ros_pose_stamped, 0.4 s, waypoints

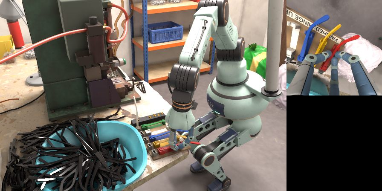R 492 366 29, 4 -2 -100, 2 100 -2, 8, tips 0 -17 148, 10 5 147, -8 5 147. Base. Camera 848 926 593, -34 -80 -49, -92 40 -3
pose: {position: {x: 0.4922, y: 0.3664, z: 0.0288}, orientation: {x: 0.012, y: 1.000, z: -0.008, w: 0.019}}
gripper: {position: 0.0084}
thumb: {thumb_x: 0.0000, thumb_y: -0.0166, thumb_z: 0.1481}
index: {index_x: 0.0096, index_y: 0.0045, index_z: 0.1472}
middle: {middle_x: -0.0079, middle_y: 0.0053, middle_z: 0.1473}
base: {forward: 0.0000, left: 0.0000, turn_left: 0.000}

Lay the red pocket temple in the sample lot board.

pose: {position: {x: 0.4921, y: 0.3664, z: 0.0287}, orientation: {x: 0.012, y: 1.000, z: -0.008, w: 0.020}}
gripper: {position: 0.0112}
thumb: {thumb_x: 0.0000, thumb_y: -0.0197, thumb_z: 0.1481}
index: {index_x: 0.0076, index_y: 0.0060, index_z: 0.1462}
middle: {middle_x: -0.0110, middle_y: 0.0043, middle_z: 0.1473}
base: {forward: -0.0001, left: 0.0001, turn_left: 0.000}
